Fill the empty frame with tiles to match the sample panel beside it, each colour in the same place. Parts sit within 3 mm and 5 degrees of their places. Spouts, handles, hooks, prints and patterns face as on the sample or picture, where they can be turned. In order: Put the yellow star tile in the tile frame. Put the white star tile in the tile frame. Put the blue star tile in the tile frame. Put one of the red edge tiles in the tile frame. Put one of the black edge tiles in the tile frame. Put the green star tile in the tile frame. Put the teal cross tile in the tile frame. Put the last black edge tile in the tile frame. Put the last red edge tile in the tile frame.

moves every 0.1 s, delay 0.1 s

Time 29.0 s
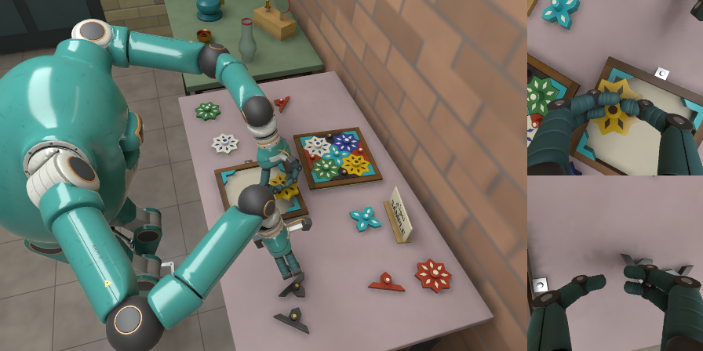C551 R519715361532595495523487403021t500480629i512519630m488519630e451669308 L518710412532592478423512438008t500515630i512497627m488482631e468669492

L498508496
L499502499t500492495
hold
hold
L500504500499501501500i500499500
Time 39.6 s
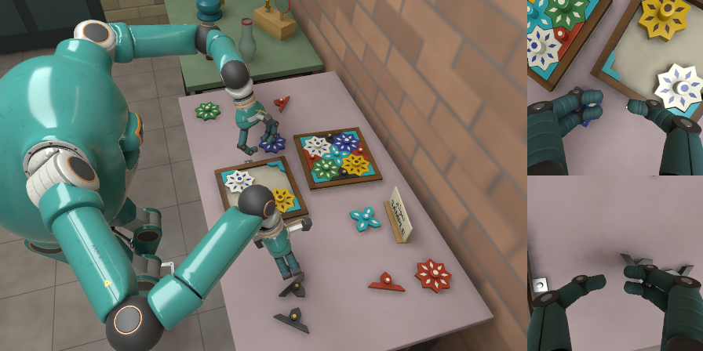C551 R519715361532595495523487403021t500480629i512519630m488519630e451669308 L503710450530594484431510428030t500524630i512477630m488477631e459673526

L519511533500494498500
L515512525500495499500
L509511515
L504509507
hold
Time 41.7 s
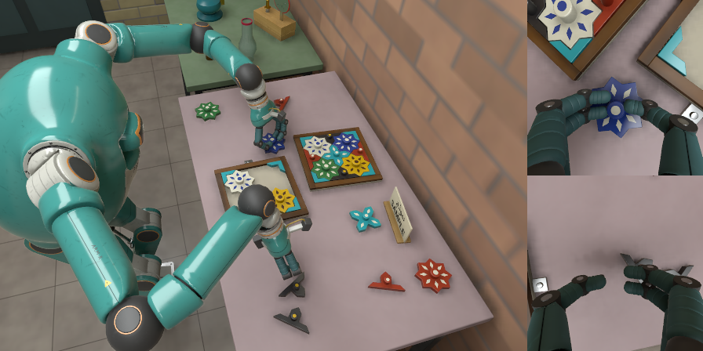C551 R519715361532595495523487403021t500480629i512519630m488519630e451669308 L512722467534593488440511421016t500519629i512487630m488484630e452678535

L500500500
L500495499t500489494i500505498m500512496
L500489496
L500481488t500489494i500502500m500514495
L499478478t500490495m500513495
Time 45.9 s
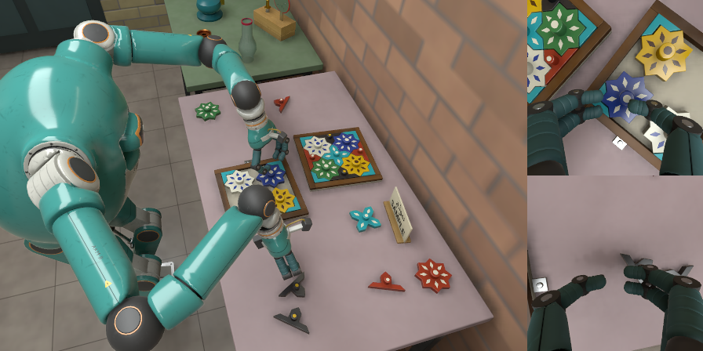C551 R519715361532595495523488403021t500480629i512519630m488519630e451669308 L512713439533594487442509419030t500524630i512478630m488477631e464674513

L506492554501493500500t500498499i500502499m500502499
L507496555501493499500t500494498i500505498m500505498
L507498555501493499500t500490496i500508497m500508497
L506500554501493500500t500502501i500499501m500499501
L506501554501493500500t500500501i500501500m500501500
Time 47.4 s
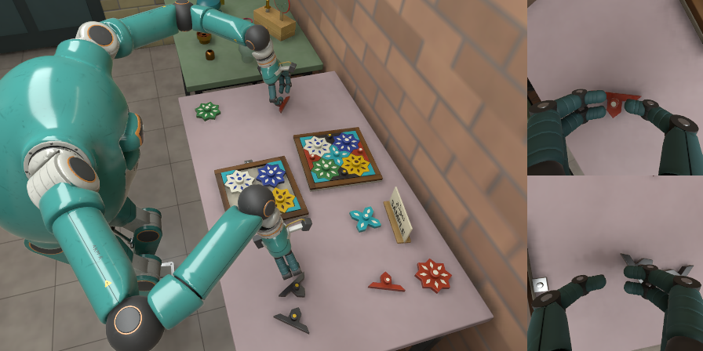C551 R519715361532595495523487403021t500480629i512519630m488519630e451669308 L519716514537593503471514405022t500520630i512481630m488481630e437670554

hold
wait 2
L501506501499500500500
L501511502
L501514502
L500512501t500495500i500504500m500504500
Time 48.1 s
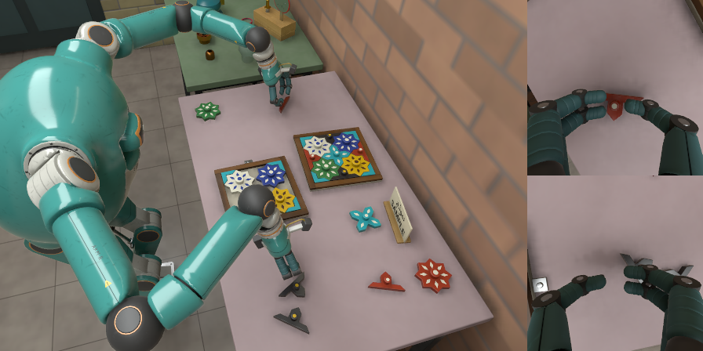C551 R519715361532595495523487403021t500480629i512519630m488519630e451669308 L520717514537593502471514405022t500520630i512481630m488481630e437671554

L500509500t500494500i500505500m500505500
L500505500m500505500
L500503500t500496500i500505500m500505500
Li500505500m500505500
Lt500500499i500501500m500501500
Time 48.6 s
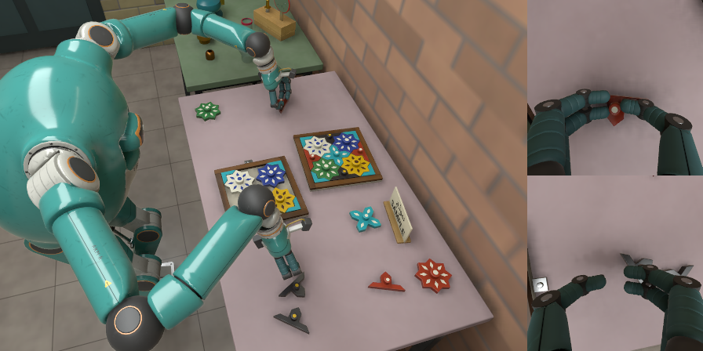C551 R519715361532595495523487403021t500480629i512519630m488519630e451669308 L520722514537593502471514405012t500515630i512486630m488486630e437673554

Lt500496496i500503498m500503498
Lt500492494i500505496m500506496
Lt500491494i500506496m500507497
L500500500t500490494i500506497m500509497
L500494498500499500500t500490495m500510497
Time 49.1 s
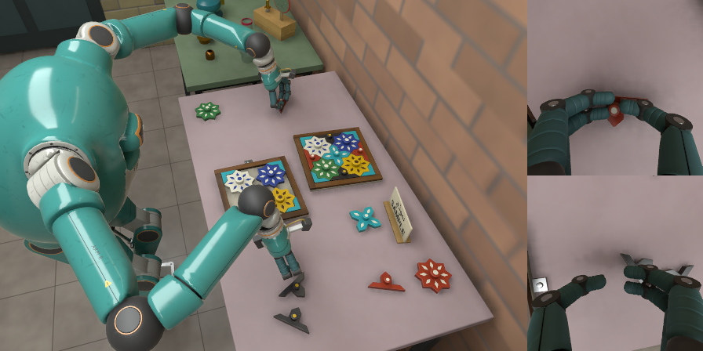C551 R519715361532595495523487403021t500480629i512519630m488519630e451669308 L520722514537593502471514405007t500514628i512491628m488487629e437673554

L501488493500498500500i500503500
L501482482500496500500t500494497i500500502m500510497
L500480469500494500500t500498499i500496503m500507498
L500482457500492500500m500506498
L500485451501490500500t500498498m500505498e529503468
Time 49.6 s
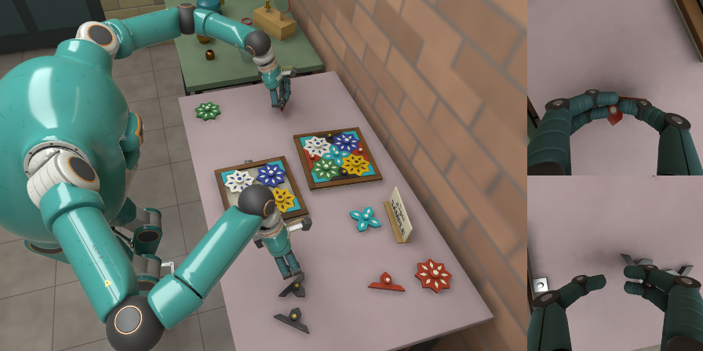C551 R519715361532595495523487403021t500480629i512519630m488519630e451669308 L520716507537593504476514404005t500513630i512495628m488486631e441671550

L500489448501489500500t500498498i500498501
L501492446500489499500i500498501
L501494446500489499500t500498499
L500495446500489500500
L500497446500489500500
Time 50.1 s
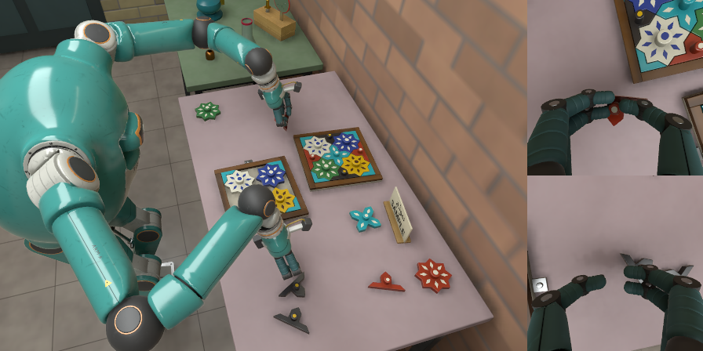C551 R519715361532595495523487403021t500480629i512519630m488519630e451669308 L521711482536593510493514401007t500514630i512491629m488487631e457672531

L500499446500489500500t500497498e520490451
L500500447501489500500t500496498i500501500e517486450
L500501447501490499500m500505498e514483448
L500504446500490499500e509487446
L501504447499489499500
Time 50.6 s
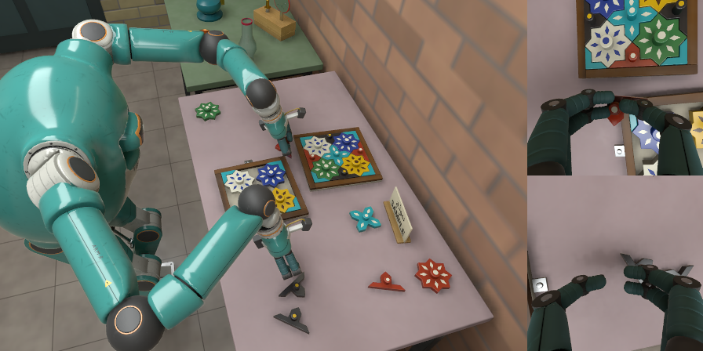C551 R519715361532595495523487403021t500480629i512519630m488519630e451669308 L521710450533593519516515402007t500514630i512491630m488487631e468667503

L500507452499490500500
L500509459500492500500t500497498
L500510472500495499500
L500510484500497499500
L500506494
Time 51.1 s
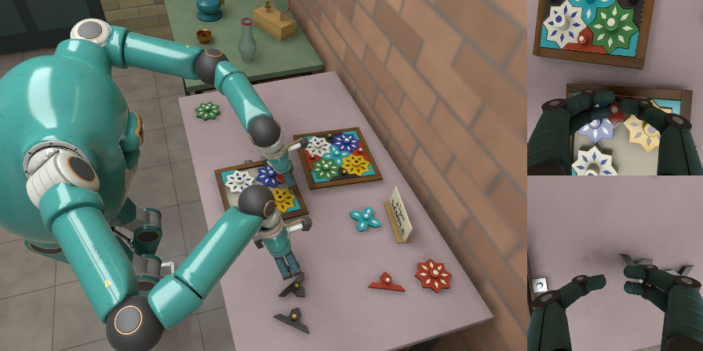C551 R519715361532595495523487403021t500480629i512519630m488519630e451669308 L522714427529593524531514406007t500514630i512492629m488487631e468665477

L500502498
hold
hold
L500502500497502500500
L499503500496504500500
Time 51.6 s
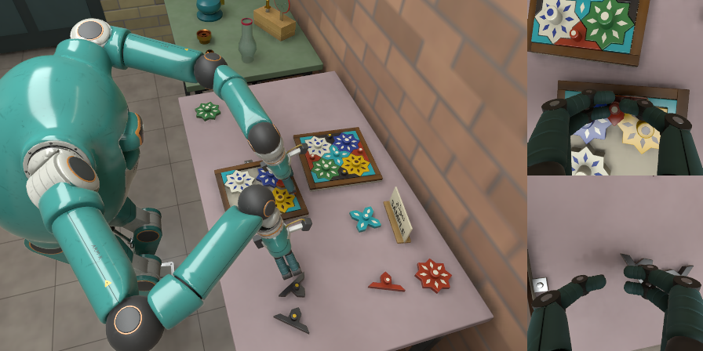C551 R519715361532595495523487403021t500480629i512519630m488519630e451669308 L522716425530593524532514406007t500514630i512492629m488487631e467665475

L499503501497503500500
L500503500
L500504500
L500505500
L500505500
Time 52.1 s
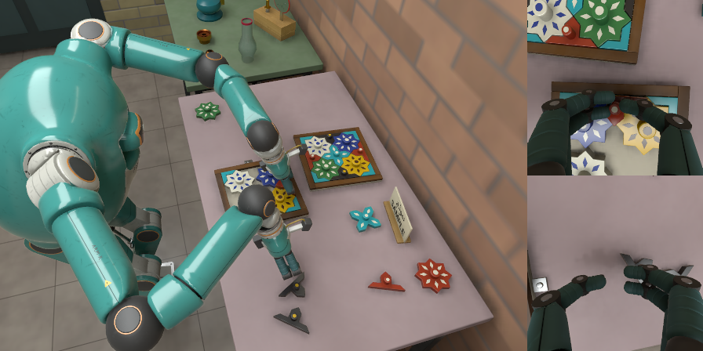C551 R519715361532595495523487403021t500480629i512519630m488519630e451669308 L522718425531593519529510405007t500514630i512492629m488487631e468667478

L500505500
L500504500500499500500
L500503500500498500500t500498499m500503499
L500501500500498499500t500499500m500501500
L500500500500498500500t500501500i500499500m500499500
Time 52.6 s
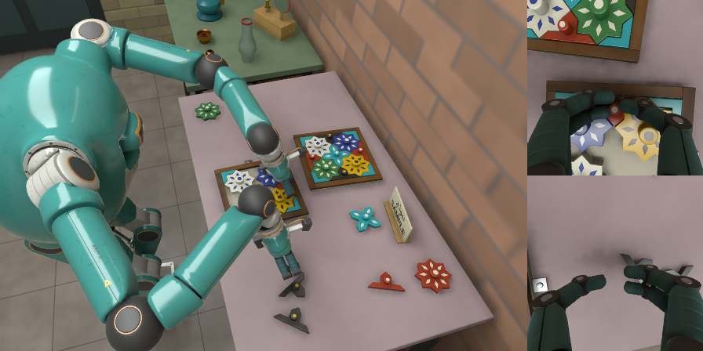C551 R519715361532595495523487403021t500480629i512519630m488519630e451669308 L522720425530593519530510405007t500514630i512492629m488487631e467668478

L500499500500498500500t500502500i500497500m500498500
Lt500504500i500496500m500496500
Lt500505500i500495500m500496500
Li500492501m500495500
Lt500503499m500497500
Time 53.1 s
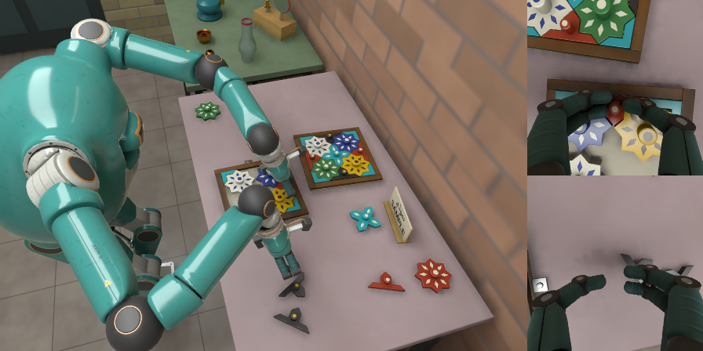C551 R519715361532595495523487403021t500480629i512519630m488519630e451669308 L522720425530593520533510406016t500519630i512487629m488483631e467668478

Lt500501499
L499499500
R501496497 L499494503i500499500
R503493493 L498488508
R507492486 L494483519
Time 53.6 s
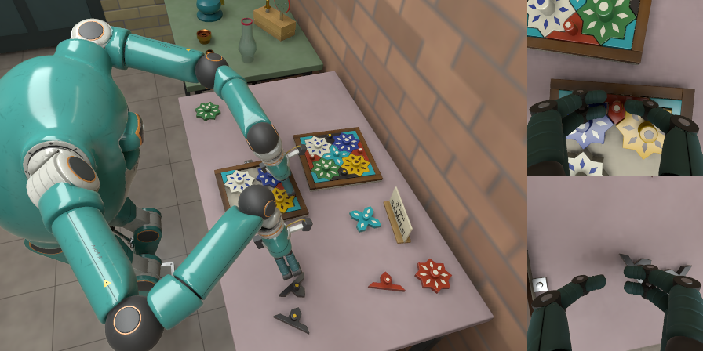C551 R519714360532595495523488403021t500480629i512519630m488519630e451669307 L521718426530593520533510406022t500520629i512482630m488481631e467668478

R510493480 L490481530t500503500i500496500m500496499
R511497476 L487482540500501501500t500504500e504487545
R511502477 L486483546501501501500i500496500e501477552
R507507484 L485485550501501501500m500498500e497473554
R504509492 L484487551e492475553
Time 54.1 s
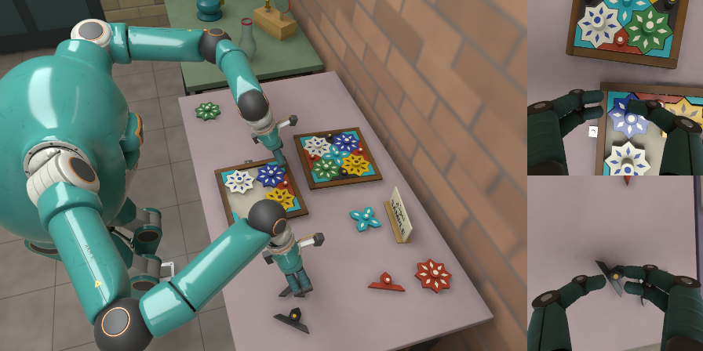C551 R524713350532595495523488403021t500480629i512519630m488519630e448665305 L516709442531593520532510406028t500523629i512478630m488478630e469661498

R502506497 L483489551500500502500
R500502499 L483489550
L483491550500501502500
R500500500 L484490550
L484492550
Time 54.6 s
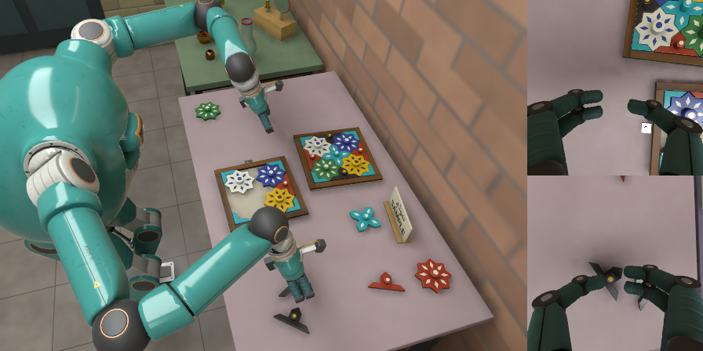C551 R525715348532595495523488403021t500480629i512519630m488519630e447666305 L505702472530594519530510405030t500524629i512477631m488477630e461653526

L484492550501501501500
L484493551
L484492550
L483493550500500501500
L484493550
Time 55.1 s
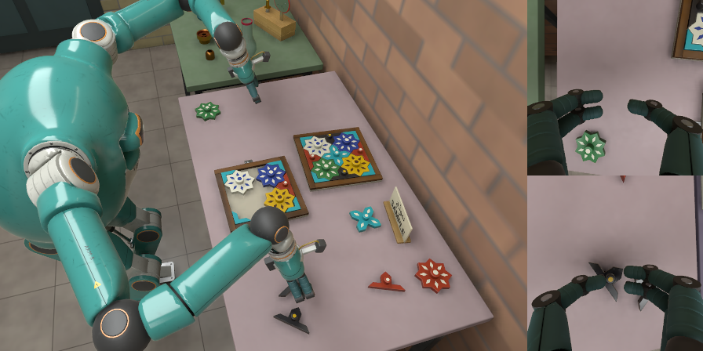C551 R525715348532595495523488403021t500480629i512519630m488519630e447666305 L496698499529594520529511405030t500524629i512477631m488477630e444650549

L484494551500501501500
L484494550
L485495545
L487496539500500501500
L491497529
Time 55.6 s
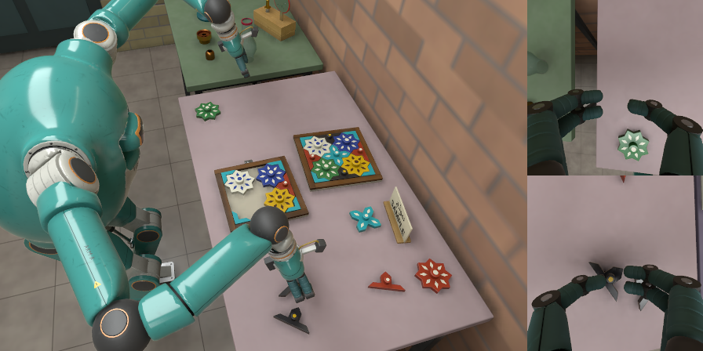C551 R525715348532595495523488403021t500480629i512519630m488519630e447666305 L487695524529594520527511405030t500524629i512477631m488477630e420644564

L495498519
L497499509
hold
hold
hold
R499502503500500499500
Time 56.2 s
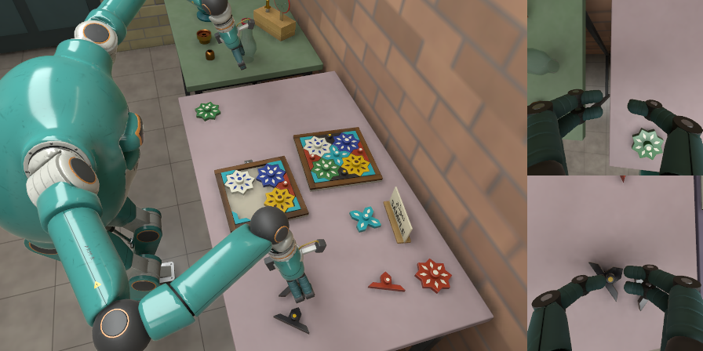C551 R525715348532595495523487403021t500480629i512519630m488519630e447666305 L484694531528594520527512405030t500524629i512477631m488477630e411642567

R498505505
R499509504
R500511501
R500514500
R500515499t500504500i500496500m500496500
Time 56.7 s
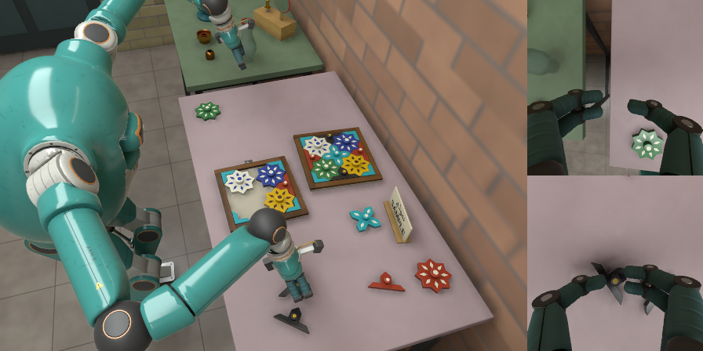C551 R524719349533594495523487403021t500480629i512519630m488519630e447668305 L484694531528594520527512405030t500524629i512477631m488477630e411642567

R500512500t500505500i500495500m500495500
R500507500i500495500m500495500
Rt500504500i500495500m500495500
Ri500495500m500495500
Rt500500499i500499499m500499499
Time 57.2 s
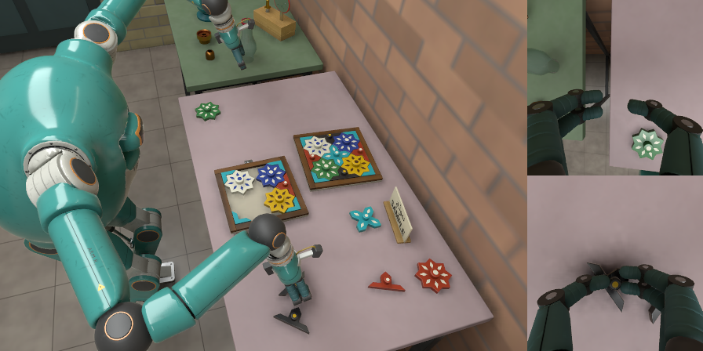C551 R524723349533594495523487403012t500485629i512513631m488514630e447670305 L484694531528594520527512405030t500524629i512477631m488477630e411642567

Rt500504497i500497498m500496498
Rt500508494i500495496m500494496
Rt500509494i500494496m500493496
R500499500t500510494i500493497m500491496
R499494503t500510495m500490496
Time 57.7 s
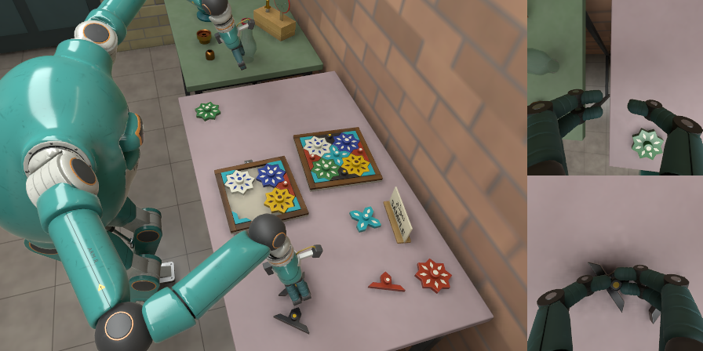C551 R524724349533594495523487403006t500486628i512507627m488513629e447670305 L484694531528594520527512405030t500524629i512477631m488477630e411642567

R497488509500501500500i500497500m500489496
R494484520499504500500m500488495 L500500501
R490483532500505500500t500509495m500488495
R487485542500506500500t500507496i500500501m500489496
R486486548500508500500t500506497i500501502
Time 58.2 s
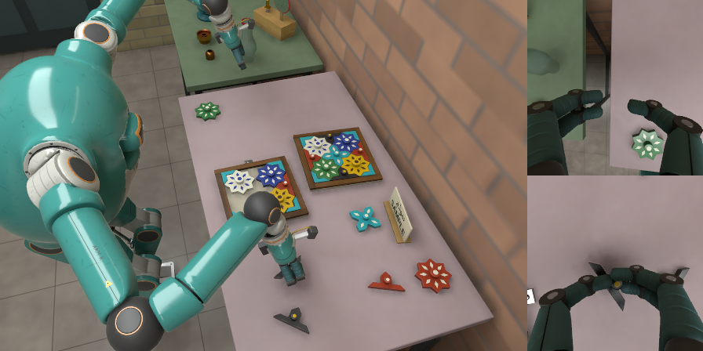C551 R521717359533594493517487402004t500488629i512503626m488514631e451670308 L484694531528594520527512405030t500524629i512477631m488477630e411642567

R485489551500508500500t500505497i500502502m500491497
R485491552500508501500t500504498i500503502m500492497e532504532 L500500500500501500500
R484493552500508501500t500503498i500503501m500493497e533492533
R484494552500508500500t500502499i500504502m500495498e532483535 L500500500500500500500
R484497552500509500500e531481538
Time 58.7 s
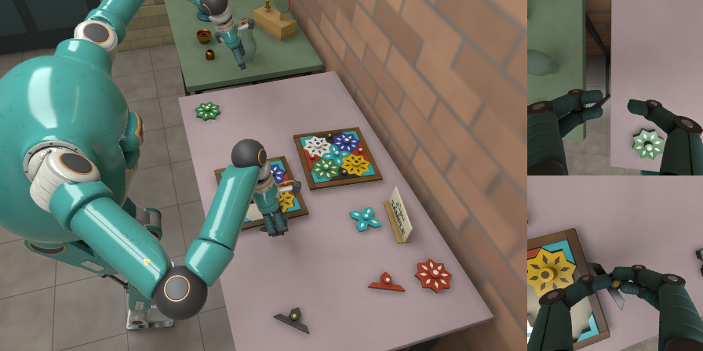C551 R513712387531594488503486401005t500487630i512506629m488513631e467672323 L484694531528594520527512404030t500524629i512477631m488477630e411642567

R484496552501509500500e529479542
R484499552501508501500t500502498e527479545
R484499552501508501500e523476547
R484502552500508501500e520475551
R485504551500508500500e515475553
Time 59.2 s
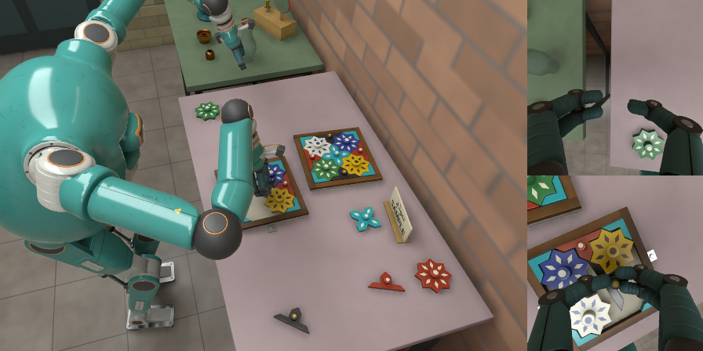C551 R504710414529594483488486402007t500486630i512508630m488512631e482661347 L485694531528594520527512404030t500524629i512477631m488477630e411642567

R486509546501508500500e510480550
R488509539501507500500e506488542
R492513526
R496512514501502500500
R499508505
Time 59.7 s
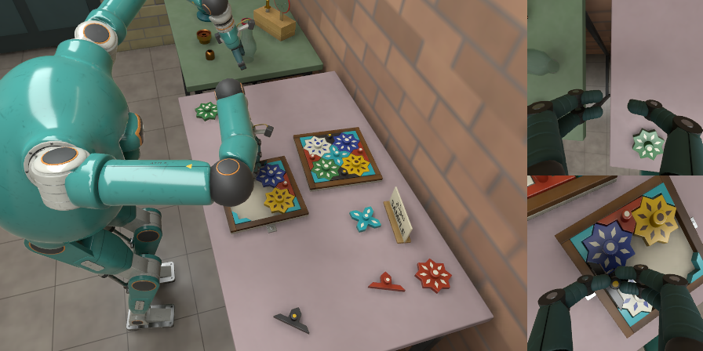C551 R497716434527594480477486404007t500486630i512508630m488512631e487653371 L484694531528594520527512404030t500524629i512477631m488477630e411642567

hold
R500500500
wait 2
R499500500501499501500
R498501500502499502500
hold
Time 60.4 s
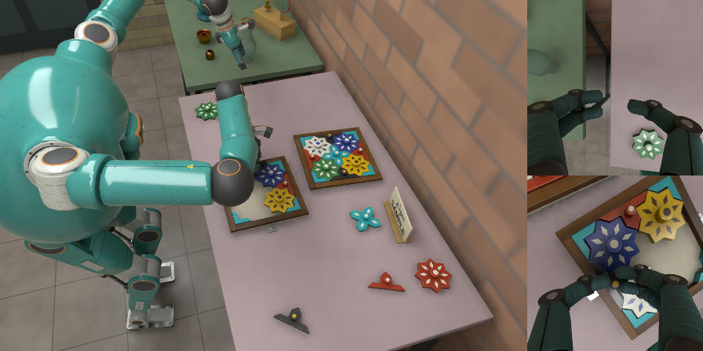C551 R497717435527594481476487404007t500486630i512508630m488512631e487655372 L484694531528594520527512404030t500524629i512477631m488477630e411642567

R499502500500500501500
R500503500
R500505500
R500506500
R500505500
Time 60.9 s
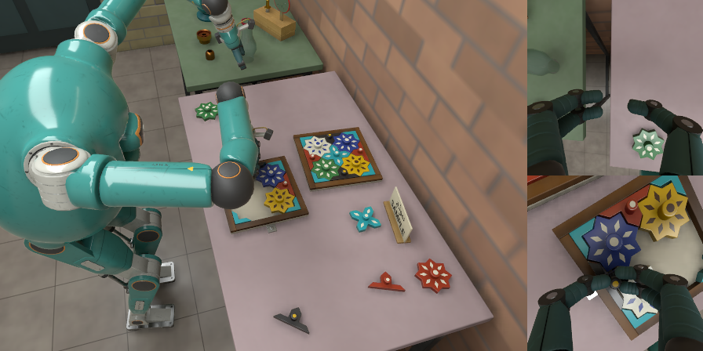C551 R497719435525595482477488403007t500486630i512508630m488512631e487656371 L484694531528594520527512404030t500524629i512477631m488477630e411642567

R500503500500501500500
R500502500500502500500t500502499
R500502500500503500500t500501500m500499500
Rt500499500i500501500m500501500
R500499500500502500500t500498500i500503500m500502500
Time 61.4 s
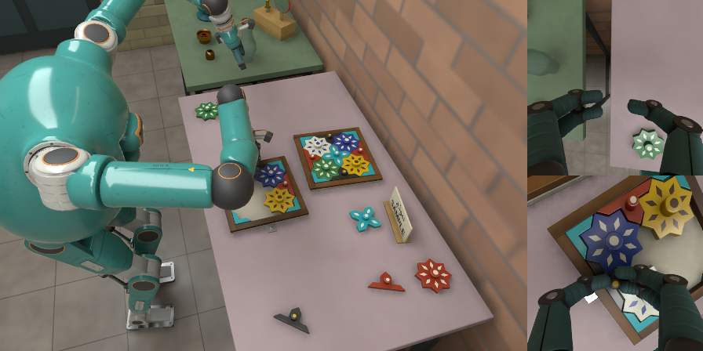C551 R497720435525595481475488404007t500486630i512508630m488512631e487657371 L484694531528594520527512404030t500524629i512477631m488477630e411642567

Rt500496500i500504500m500504500
Rt500495500i500505500m500505500
Rt500496499i500508500m500505499
hold
hold
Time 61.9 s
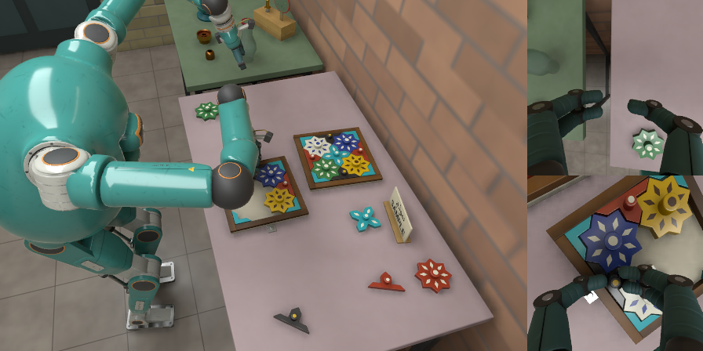C551 R497720435524595481473488405018t500481630i512514630m488517632e487657372 L484694531528594520527512404030t500524629i512477631m488477630e411642567

R498494502500498500500i500503501
R496487506500496500500
R491483515500490500500
R485484525500484500500t500497500i500504500m500503500
R480487533500479499500t500496500m500504500
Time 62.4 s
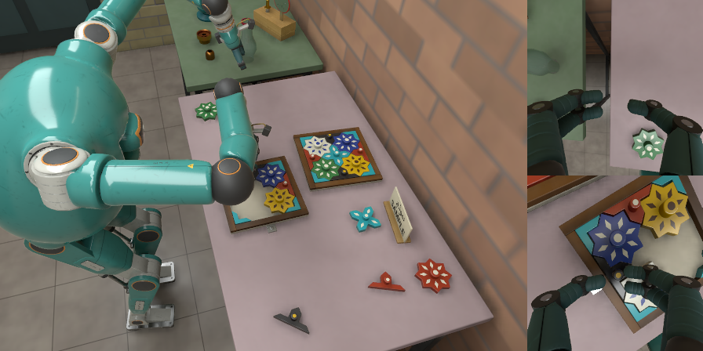C551 R495716438526595483480488403022t500480629i512519631m488519631e487654374 L484694531528594520527512404030t500524629i512477631m488477630e411642567

R478490538500476499500
R477493540501475500500i500502500
R477495540501475500500
R477497540501475499500
R477499540501475499500
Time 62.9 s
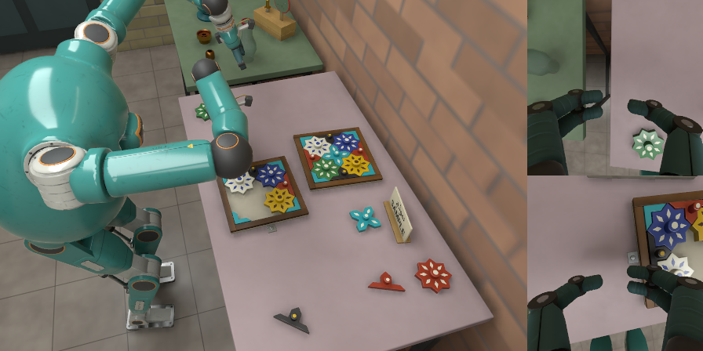C551 R483711458531595496522488403030t500476629i512523631m488523631e486652388 L484694531528594520527512404030t500524629i512477631m488477630e411642567

R477501539500475500500
R477502539501474500500
R477503539501474500500
R478503539501475500500
R478505540501475500500
